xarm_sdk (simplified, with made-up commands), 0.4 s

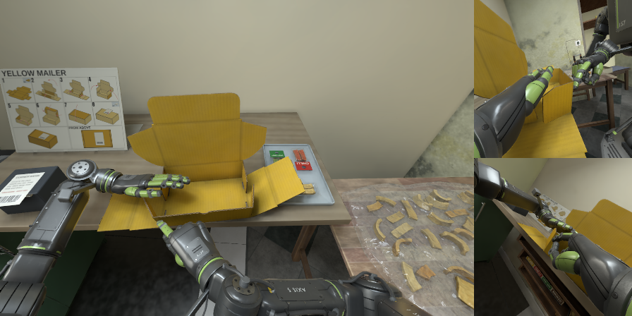R 345 125 879, 48 38 -79, 64 47 61, 0, tips 33 78 94, 30 111 121, 5 40 64, -9 37 59, -22 38 54. L 435 183 892, -37 -58 -72, -18 81 -55, 30, tips 55 -104 74, 26 -143 97, 4 -153 102, -17 -145 97, -39 -124 84. Base. Head -3 41. Camera 105 -4 1355, 75 -4 -66, -5 -100 0
right.set_servo_cartesian([344.6, 125.3, 879.2, 142.4, -1.0, 127.2])
right.set_gripper_position(0)
right.move_thumb(32.6, 78.3, 94.2)
right.move_index(29.5, 111.0, 120.7)
right.move_middle(5.4, 40.2, 63.7)
right.move_ring(-9.4, 37.2, 58.8)
right.move_little(-21.6, 37.5, 54.2)
left.set_servo_cartesian([435.1, 183.5, 891.6, -142.6, -24.2, 175.2])
left.set_gripper_position(264)
left.move_thumb(55.3, -103.5, 74.3)
left.move_index(26.5, -143.4, 96.8)
left.move_middle(4.0, -153.2, 101.7)
left.move_ring(-17.4, -144.9, 97.4)
left.move_little(-39.1, -123.9, 84.4)
base.move(0.0, 0.0, 0.0)
head.move(-3.1, 41.0)

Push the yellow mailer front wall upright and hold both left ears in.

right.set_servo_cartesian([344.9, 124.3, 877.6, 142.6, -1.0, 127.6])
right.move_index(28.3, 109.1, 121.6)
right.move_middle(5.3, 40.7, 63.8)
right.move_ring(-9.4, 37.3, 58.8)
right.move_little(-21.4, 37.6, 54.1)
left.set_servo_cartesian([431.0, 183.7, 888.5, -142.5, -28.9, 175.0])
left.set_gripper_position(267)
left.move_thumb(55.7, -103.6, 74.3)
left.move_index(26.6, -143.7, 96.2)
left.move_ring(-17.2, -144.6, 97.7)
left.move_little(-40.0, -122.5, 85.9)
head.move(-3.0, 40.8)
